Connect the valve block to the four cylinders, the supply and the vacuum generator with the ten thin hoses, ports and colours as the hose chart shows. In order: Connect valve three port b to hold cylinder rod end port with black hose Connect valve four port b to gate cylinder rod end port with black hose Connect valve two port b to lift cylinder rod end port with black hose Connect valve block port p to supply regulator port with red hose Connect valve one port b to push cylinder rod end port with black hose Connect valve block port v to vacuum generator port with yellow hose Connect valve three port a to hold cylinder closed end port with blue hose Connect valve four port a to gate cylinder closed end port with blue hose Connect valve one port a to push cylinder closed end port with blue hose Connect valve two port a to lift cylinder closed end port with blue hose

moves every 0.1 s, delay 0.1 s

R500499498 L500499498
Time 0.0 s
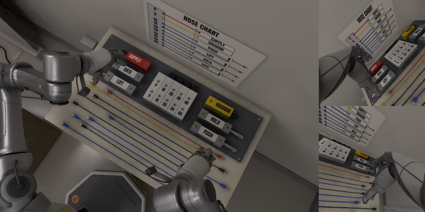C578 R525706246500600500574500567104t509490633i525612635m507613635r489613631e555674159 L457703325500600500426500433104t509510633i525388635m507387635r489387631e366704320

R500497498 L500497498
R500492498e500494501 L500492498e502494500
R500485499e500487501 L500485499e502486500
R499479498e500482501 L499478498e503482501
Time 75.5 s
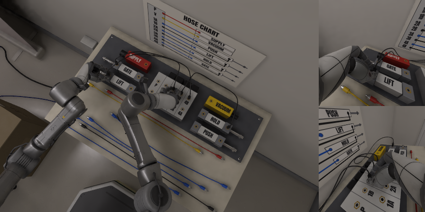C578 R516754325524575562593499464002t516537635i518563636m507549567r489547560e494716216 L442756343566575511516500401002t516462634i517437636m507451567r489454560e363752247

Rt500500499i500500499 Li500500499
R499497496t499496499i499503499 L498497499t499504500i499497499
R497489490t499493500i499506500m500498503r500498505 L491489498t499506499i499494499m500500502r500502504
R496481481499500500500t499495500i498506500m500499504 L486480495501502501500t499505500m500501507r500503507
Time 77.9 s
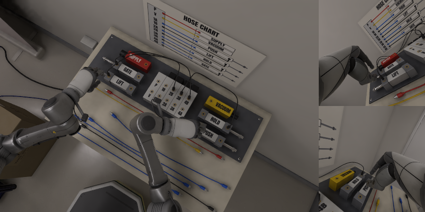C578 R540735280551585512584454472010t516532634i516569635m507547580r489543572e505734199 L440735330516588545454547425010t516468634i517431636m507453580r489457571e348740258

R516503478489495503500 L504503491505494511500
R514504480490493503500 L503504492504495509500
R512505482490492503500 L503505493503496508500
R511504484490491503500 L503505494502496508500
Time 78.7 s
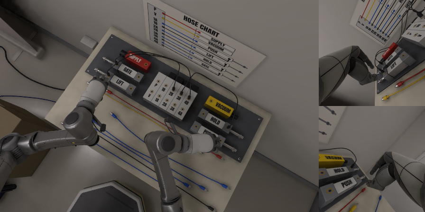C578 R550739266543590496590458505010t516532634i516569635m507547580r489543572e514740187 L442739326487584553452542423010t515468634i517431636m507453580r489457571e357741260

R506507489491489502500e498509488 L502506495500498506500
R506507490491489501500e504506487 L502507496499498507500
R507508490490489501500 L502508497499498507500
R507508490490489501500 L502507497499498506500
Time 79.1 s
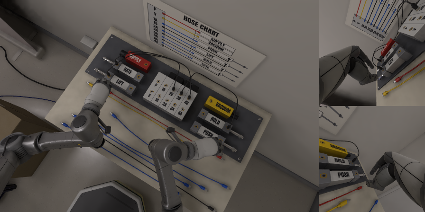C578 R553742261541590490589462526010t516532634i516569635m507547580r489543572e514744181 L442742324477582553451538421010t515468634i517431636m507453580r489457571e361741260

R505508491491489501500 L502508497498499506500
R505508491491488500500 L501508496498499506500e507497504
R504508492490488500500 L501508497498499506500
R504509492490488500500 L501508498497499506500
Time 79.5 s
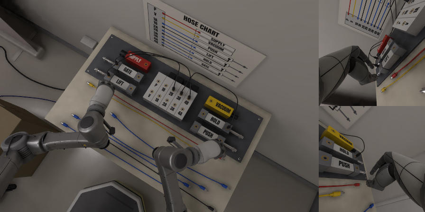C578 R557747256544588482582469549010t516532634i516569635m507547580r489543572e520746172 L443747323467580550450530419010t516468634i517431636m507453580r489457571e365741261

R504509493490488499500 L501509498497499505500
R504509493490488499500 L501509497497499505500
R503510493490487499500 L501509497497499506500
R502510493490487498500 L501509497497499506500
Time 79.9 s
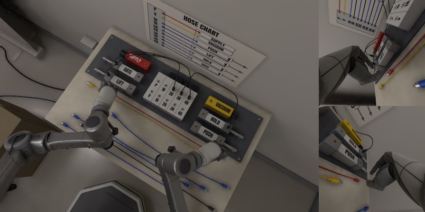C578 R558751254548585477572477565010t516532634i516569635m507547580r489543572e523746168 L443751322461579547449523417010t516468634i517431636m507453580r489457571e367741261

R502510493490488498500 L501510498496499506500
R501510494491488498500 L501509499496500505500
R502508496493490498500 L500507499497500504500
R501505497495493498500 L500505498498500503500
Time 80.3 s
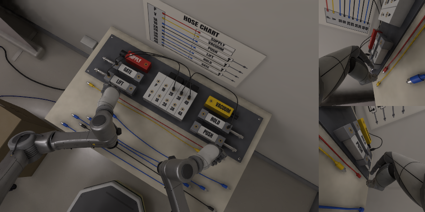C578 R560755251555579475557486581010t516532634i516569635m507547580r489543572e527745161 L443755322453578542448514416010t516468634i517431636m507453580r489457571e371741262

R500502498497496499500
L499500499
hold
hold
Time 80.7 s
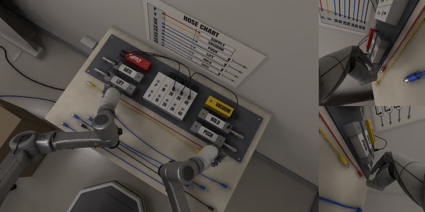C578 R560757251558577474551489585010t516532634i516569635m507547580r489543572e529745159 L443757321451577540448511416010t515468634i517431636m507453580r489457571e372741262

hold
hold
R498499500
hold
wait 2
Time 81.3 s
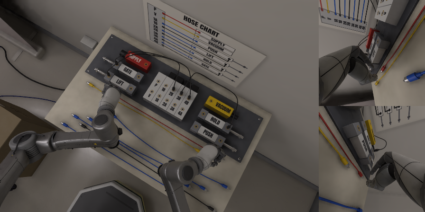C578 R560757251558577474551489585010t516532634i516569635m507547580r489543572e529745159 L443757321451577540448511416010t516468634i517431636m507453580r489457571e372741262

R501502500500496498500t500502500i500498500e506497496 L502499500500504500500t500498500i500504499
R503506501499492496500t500503499 L504500501501510500500t501496501i501506500
R505509501499489494500t500507498i501493498m500500498r500501497 L505502502503514500500t501496500
R506511502499486493500t500501500i500498500m500500501r500501500 L506505502504516501500t501496500i501504500
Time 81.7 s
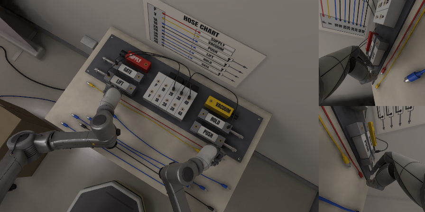C578 R562759252565573480542488590005t516536633i517566635m507547579r489544571e531744155 L445757322456576548437512423004t516465635i517436636m507453580r489457571e367740262

R506511502499486493500t500501500i501498500m500499500r500500499 L507509502505516502500t500497499i500503499
R506510501499487493500t500504499i501496499m500500498r500500498 L507513502507514504500t501493498i501507498m500500498r500500498e486496503
R504507500500491496500t500497501i500501501m499500500r500499501 L504518500509509506500t500498500i499500500m500501500r500499500e493499500
R502503500501496498500t500501500i500499500r500500501 L502521499509504506500i500501500r500499500e501504496
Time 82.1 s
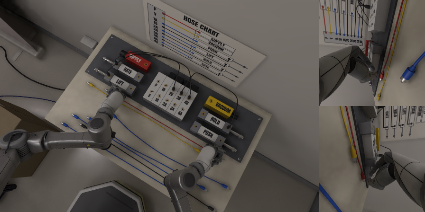C578 R564763253574567490525487596000t517538633i518562634m507547578r489544569e535743149 L448762324462569562424514437000t517460633i518441634m507453579r489457570e362739263

Rt499497501i499503501m500500502r500500502 L501519499506501504500t500497499i501504499m500500499r500500499e503505495
L500515500t500502500i500498500m500500501r500501501
L499508499501500500500t500501501i499497501
L499502499m500500501r500500501
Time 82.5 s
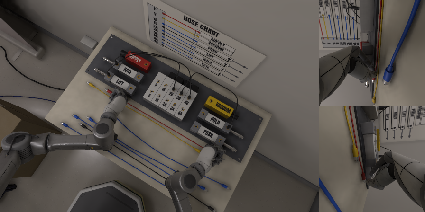C578 R565764254575566492523486596004t516535634i517565635m507547580r489544571e535743148 L449769324460562567422515439000t517459633i518441634m507453580r489457571e363741261

hold
Lt499503501
Lt499504501
hold
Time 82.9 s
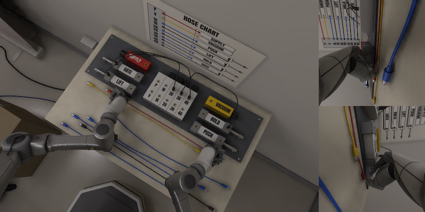C578 R565764254575566492523486596005t516535634i517566635m507547580r489544571e535743148 L449769324460562568422515440000t517459634i517438636m507453580r489457571e363741261

Lt499505501i500499500
Lt498509501i499496500
Lt498512501i499495500
Lt498513501
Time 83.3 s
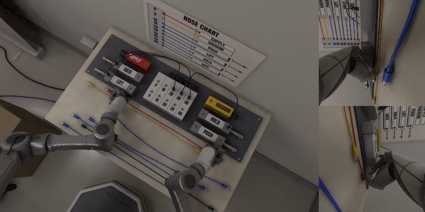C578 R565764254575566492523486596005t516535634i517566635m507547580r489544571e535743148 L449769324460562568422515440000t517460634i517436636m507453580r489457571e363741261

Lt498512501
hold
Lt499508501i500499500
R499504500499500498500
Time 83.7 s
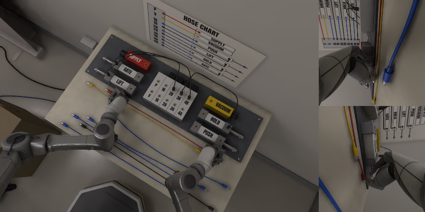C578 R565764254575566492523486596005t516535634i517566635m507547580r489544571e535743148 L449769324460562568422515440008t516467634i517434636m507453580r489457571e363741261

R499510500499500495500
R499512500499501496500 Lt499506501
R498511499 L497501500499499500500
R497507499499504500500 L495501500499495501500t499505502
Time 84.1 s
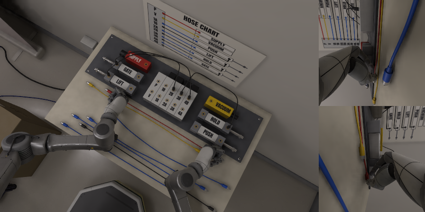C578 R565768254578562491523486596005t516535634i517566635m507547580r489544571e534744148 L449769324460562567422515440008t516468634i517433635m507453580r489457571e363741261

R498502499498507500500 L493501501498491502500
R498501498497511501500 L491501502497487502500t500503501
R497500498496514502500 L490502502497484503500t500502501
R496500498496515502500t500497501 L490501501497484503500t500501500
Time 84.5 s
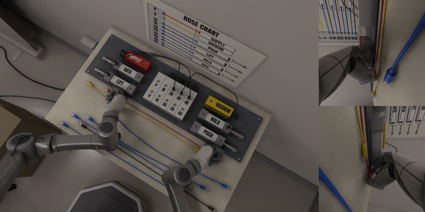C578 R564769253575563479535490593003t516537634i517566635m507547580r489544571e531746153 L446769324449563558431511428010t515469635i517433636m507453580r489457571e368742260

R497500497496514502500e490499524 L490501501496485503500t500501501
R497501498497510501500 L492502501497488502500
R498502499498506501500 L495503500498493501500t500501500
Rt500497501 L496503499
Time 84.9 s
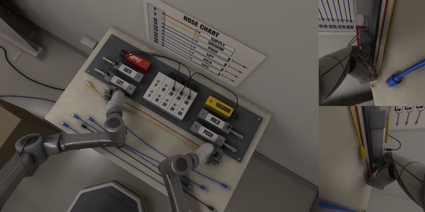C578 R563769251568563463551495586004t516536634i517566635m507547580r489544571e526746162 L442769324436563544447505416007t516466635i517433636m507453580r489457571e377743259

R499502499 L497503499500499500500
hold
Rt499496501
Rt500499501i500499500 Lt500501500i500502500
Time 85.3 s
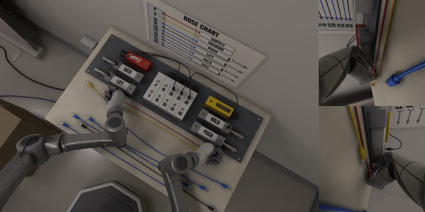C578 R563769251568563462552496585004t516536634i517566635m507547580r489544571e526746163 L442769324435563544447505415006t516466634i517433636m507453580r489457571e377743259

Rt500503500i500495500 L498502499t501496500i501505500
R499501499t501504500 L498501500
Rt501505500 L498501500i501506500
Rt500505498i501494498 Lt501495500i500505500
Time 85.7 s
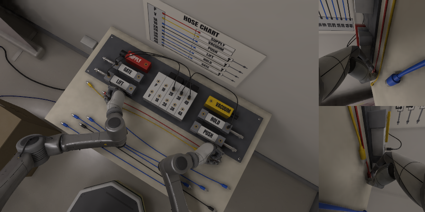C578 R563769251568563462552496585001t516538635i517563636m507547580r489544571e526746163 L442769324435563543447504415003t516464635i518437636m507453580r489457571e377743259

Rt501512496i502488496m500500497r500500497 Lt500495499i500505499
Rt502518493i503483493 Lt501487497i501512496m500500498r500500498
R499499499t502518494m500500496r500500497 L498499500t502480494i503518493m500500496r500500497
R499497500t502518494i503484494m500500497r500500497 L499497500t502479493i503519492r500500497
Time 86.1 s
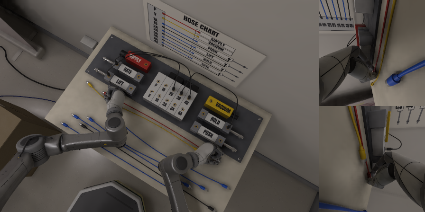C578 R563769251568563462552496585000t517538634i517561635m507547577r489544568e526746163 L442769324435563543447504415000t516463635i517439636m507453578r489456570e377743259

R499492500t501516495i502487495m500500497r500500497 L500493499t502483494i503516494m500500497r500500497
R498487500t501510497i501492497m500500497r500500497 L500487498t501488496i502511496m500500497r500500497
R496482500t501508498i501493498m500500497r500501497 L502482497t501490497i502509497m500500497r500500497e504494507
R495480501t501508498m500500497r500501497 L503480496t501490497m500500497r500499497e506493507
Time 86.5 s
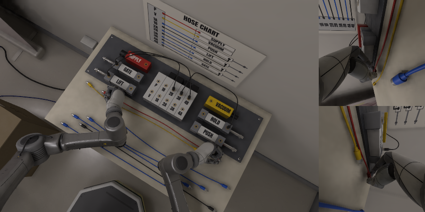C578 R563766251568563462552496585000t517539634i517562635m507548574r489544565e526745163 L442766324436563543447504415000t516462635i517439636m507453574r489456566e377742260

R496486501t501508498m500500497 L502486498t501490497m500500497r500499497
Rt501509497m500500497r500501498 L501495499m500500497r500499497
L500499499
Lm500499498r500499498
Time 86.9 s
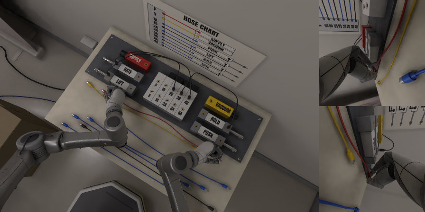C578 R561761252568563462552496585000t517539634i517562636m507548570r489545562e527744165 L443761323436563543447504415000t516462635i518439636m507453571r489455562e378741261

hold
hold
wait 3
R493488505501500499500 L499488500501500499500
R485477512502500498500 L501477501502499499500
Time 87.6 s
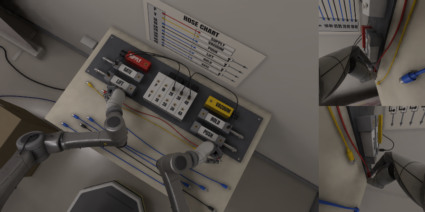C578 R561759253568563462552495585000t517539634i517562636m507548570r489546561e526744166 L443759324436563544447505415001t516462635i518439636m507452569r489454561e378740262

R478478523504500498500 L506479508503499498500
R478486533504500498500 L511486515504500497500
R488496537503499498500 L514495522504500498500
R499503534502499498500t501509497i501491497m500501499r500501500e493487527 L516502525503500499500
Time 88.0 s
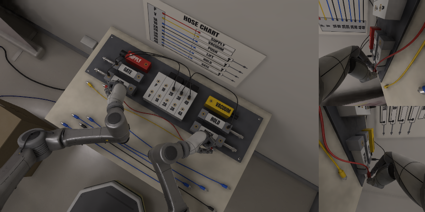C578 R553753264570563465551490585000t517539634i517562636m507548570r489546561e522742175 L447753329437563546448511415001t516462635i518439636m507452569r489454561e381738264

R504509521t501511497i502489496r500501499 L512509517t502488497i501512496m500500499r500499500
R504512508t501513496i502488495m500501499 L505512507t502486496i501513495
R501508501t501514495i502486495m500500499 L501508500t502485495i502515494
Rt502513496i502488496 Lt502487496i502513495m500500499r500500499
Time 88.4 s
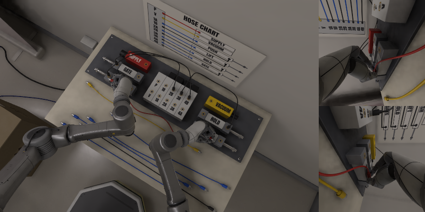C578 R554758273571562466551488585001t517539634i517562635m507549569r489547560e520739183 L451757335437562547449512415001t516462635i517439636m507452569r489454561e386736265

R499499499501500500500t501508498i501493498 Lt502490497i502509497
R500500499t501508498
Rt501508498 Lr500500501
Lt502489497i501511497
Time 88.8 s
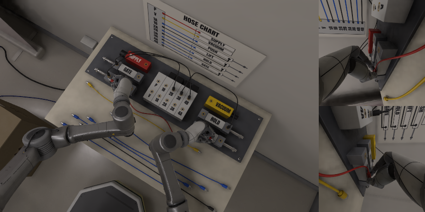C578 R554758273571562467551488585001t516538634i517562635m507549568r489547560e519739183 L451757335438562547448512415001t516463635i518439636m507452568r489454560e386736265

Lt502487496i501512496
Lt502486496i502514495
R501500499 Lt503484495i503516494r500500499
Lt503482494i503517493
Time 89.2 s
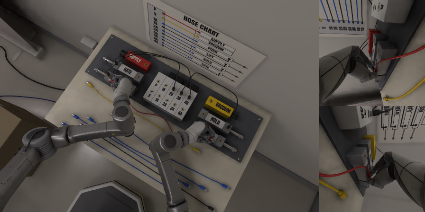C578 R554758273571562467551488585001t516538634i517562635m507549568r489547560e520739183 L451757335438562547448512415001t516462635i517440636m507452568r489454561e386736265

Rt501510497i501492497 Lt503480493i503519492
Rt501512497i501490497 Lt503480493
Rt502513496i502488496 Lt503480493i503518493
Rt501514496 Lt503483494i503516494
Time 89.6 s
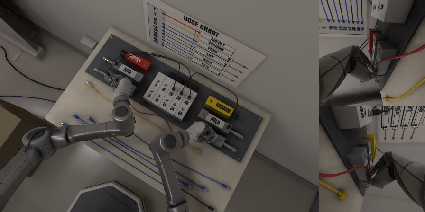C578 R554758273571562467551488585001t517539635i517562635m507549568r489547560e520739183 L451757335438562547448512415000t516462635i517440636m507452568r489454560e386736265

R500500499t501512496i502489496 L499501499t502486496i502513496
R500501499t501510497i501491497 Lt502489497i502511497
R500503499t501508498i501493498 L499503500t502491498i502509497
R500504499t501507498i501494498m500500501r500500501 L499505500t502492498i502508497m500500501r500500501
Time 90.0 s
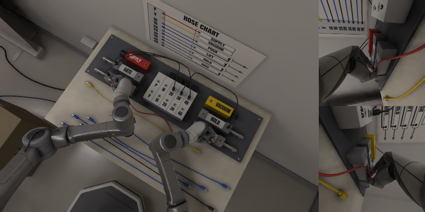C578 R554758273571562467551487585001t517539635i517562636m507549568r489547560e520739183 L451758335438562547448513415001t516463635i517439636m507452568r489454560e386736264

R500505499t501506498i501495498m500499502r500499502 L499505499t502493498i501507497m500500502r500501502
R500506499t501505499i501495499m500499503r500499503 L499506500m500501503r500501503
Rt501504499m500499503 L500506500t502494498i501507498m500501503r500501503
Rm500500503r500499502 Lt502495499m500501503r500501503
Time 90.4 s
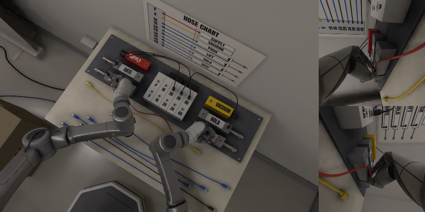C578 R554758273571562467551487585001t517539634i517564636m507547571r489546563e519739183 L451758335438562547448513415001t516463635i517438636m507453571r489455563e386736264

Rt500503499i501495498r500499502 Lt502495499m500500503
Rm500500502r500499502 Li501506498r500500502
Ri501495499 Lt502495499m500500502
Ri501494499m500500502r500500502 Li501507498r500500501
R501503499t501508498i502489497r500500501 L499503500t502489497i502512497
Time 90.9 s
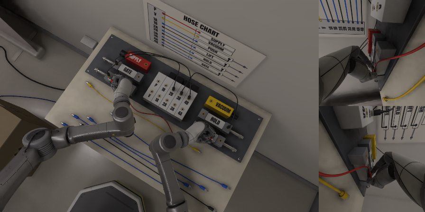C578 R554758273571562467551487585001t517539634i517564636m507547574r489544566e519740183 L451758335438562548448513415001t516463635i517438636m507453574r489455566e387736264

R501502499t501515495i503483494m500500499r500500499 L499501500t503483495i503518494m500500499r500500499
R501501499t502518493i504479492m500500497r500501497 Lt503479493i504522492m500500497r500499497
Rt502518493 L499501499t503479492i504521491
R499495500501500502500t501518493m500500497r500501497 L501495499499500498500t503479492m500500497r500499497e501496504
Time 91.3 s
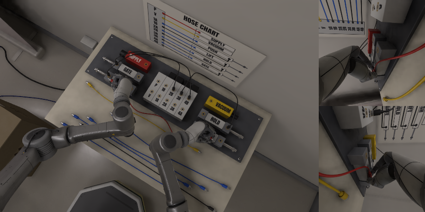C578 R555758273571562467551487585000t517540634i518563636m507548573r489545564e519739183 L451758335438562547448513415000t516462635i518439636m507453573r489455564e386736264

R498487503502499504500t502517494m500500497r500501497 L505488499497501496500t503480493m500500497r500499497
R497473507503499506500t502517494i502481492m500500497 L502473503496501495500t503481494i502520492
R495460507504500508500t501512496i500487495m500501497r500501498 L495460508495500493500t503486496i500514495m500499498
R494455507504500509500t501511497e504483517 L485455513494500491500t503487496m500499498
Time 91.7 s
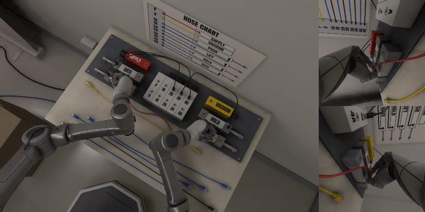C578 R554751275567568470551488585000t517539634i518562636m507548569r489546561e520737186 L452750337442568545448512415000t516462635i522439636m507453569r489453561e385732268

R495456507504500509500t501513496i502486495 L477456516493499492500t503485495i498516494
R496459507504501510500t502516494i503484494 L473458520492498492500t504482494i502518493
R496461508504502512500t502518494i503483494 L474461521492498491500t504480493i503520492e488480516
R496469511505503514500t502519493i503481493 L482469518491498489500t504479493i504521492
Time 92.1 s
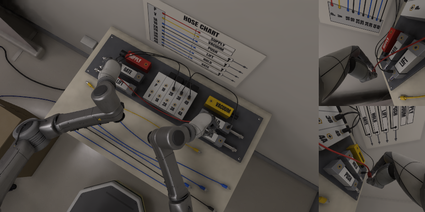C578 R552735278557578474553490584001t517539634i517562635m507549568r489547560e521731191 L444734343450578537451509414001t516462635i517439636m507452568r489453561e381727272

R495479515506504515500t502517495i503483494 L493479515490497488500
R497487518507504515500t501513496i502486495 L502487514490497487500
R500491520508505515500t501508497i501491497 L507491515490496487500t504481493
R501493522508506514500t501510497i501490497 L509491517491496486500
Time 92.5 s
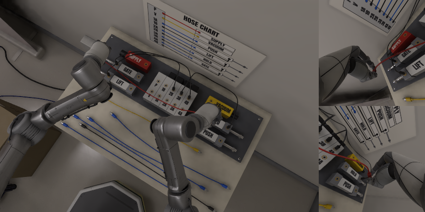C578 R549725286537591478559495581000t517539634i517562636m507549568r489547560e518724200 L441725350465591522455504411000t517462635i522439637m507452568r489453561e381721277

R500493523508507514500t502513496i502488496 L509493518491496486500t505480493i499522490
R500494523509508514500t502515495i503486495 L508494518492495487500t505480493
R500495524510508513500t502516495i503484494 L509494519492495486500t506480493i501521491
R499495524510508512500t502518494i503482493 L509495518493494486500t506479493i504520492
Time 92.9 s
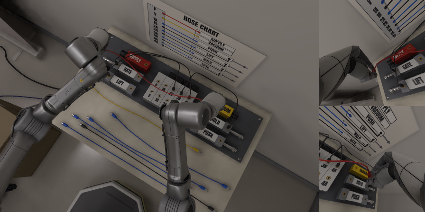C578 R548723298510599488569501572001t517539634i518562636m507549568r489547560e513714210 L446723359485599504463499407000t516462635i517439636m507452568r489453561e389713280

R497496524510509512500t502519493i502481492 L509496517494494486500t506479493
R495497523511510511500t502519493 L509497516495494486500t506479493
R492498523512510510500t502519493 L508498515495493486500t506480493i501521491
R488499522512511509500t502519493 L507499511496492486500t506480493
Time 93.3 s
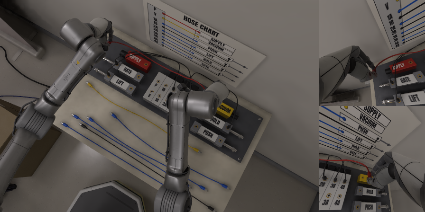C578 R546722309493600501577505564000t517539634i517562635m507549568r489547560e510709215 L451722366504600494469496405000t516462635i521439637m507452568r489453561e393708281

R483500522513511508500t502519493 L508499507497492486500t506480493i498522490
R475502524513512507500t502519493 L515502501498491486500t507481493i493521490
R467504527512513506500t502519493 L523504495499490487500t507486496i495515494m500499500
R463506528511512504500t502519493e478495510 L528506490500490489500t506487496i500512496
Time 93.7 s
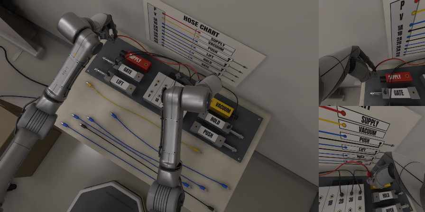C578 R536722323481595524587505549000t517539634i517562635m507549568r489547560e500708219 L458722370529595490482495402000t516462635i519439636m507452568r489453561e397709279

R462507528510512503500t502519493e484492508 L531508486500490490500t505489497i499510496
R462509526510512503500t502519493e488491507 L533511483500491490500t505489497
R461512525511512503500t502519493e488491507 L535512482501492489500t505489497
R465516519512511502500t502519493e489499503 L530515483501496489500t505490497
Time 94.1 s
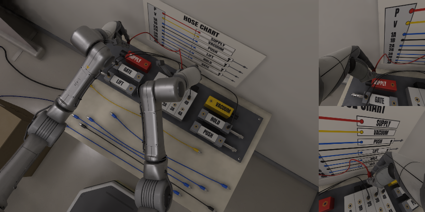C578 R519726337482590541594504533000t517539634i517562635m507549568r489547560e494705222 L472726365545589495496496400001t516462635i517438636m507451568r489453561e404718272

R470521509513510502500t502519493e493511497 L524518485501501488500t505490497
R475524498512508501500t502519493e501521490 L516520488501507488500t505490497
R479524490511506500500t502518493i503482493e507525486 L510519491501513490500t505488497i502512496
R482528486508504500500t502518494e508524485 L507520493501515492500t505486496i502514495
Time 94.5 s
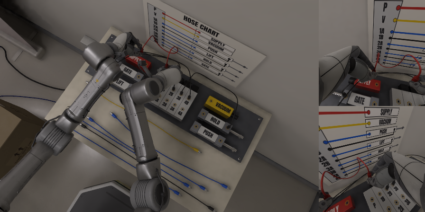C578 R506735341488580558598501519000t517539634i517562635m507549568r489547560e494714218 L482735359559580492490498401002t516462635i517438636m507451568r489453561e403726267

R483531484506502500500t502519493e504524485 L505523494501515493500t506484495i503516494
R489530487504501500500t502519493 L502524496500510495500t505482494i503518493
R495526492t502519493 L499522498500504498500t506481493i504520492
R498516495t502515495i503485495 L499515498t506480493
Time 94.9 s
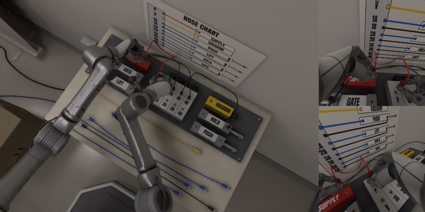C578 R500747336491576565599499515000t517539634i517562635m507549568r489547560e495722213 L485744357564575482473500404001t516462635i517439636m507451568r489453561e401727267

Rt501510497i501491497 Lt505486496i502515495
Rt501509497 Lt505491498i499512496
Ri501491497 Lt505491498
Lt505490497i501511496
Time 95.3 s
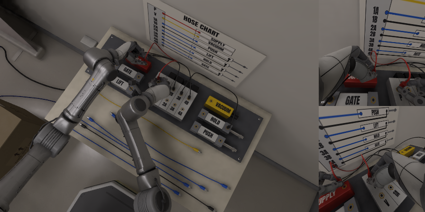C578 R500751335490575565599499515001t517539634i517563636m507549568r489547560e494724211 L484748357564575482472500404001t516462635i518438636m507451568r489453561e400728267

Lt505489497
Lt505489497
Lt505489497
L501497498t505489497
Lt505489497
